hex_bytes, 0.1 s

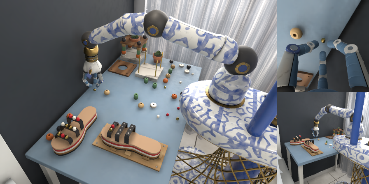R -194 662 827, -1 100 0, -86 -1 51, 24, tips 0 -20 146, 18 10 147, -18 10 147. Base. Camera 1490, 4 65 76, 100 -6 0

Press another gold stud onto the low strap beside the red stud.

8027FE840800800800D4E800800800800800800800800800800800800
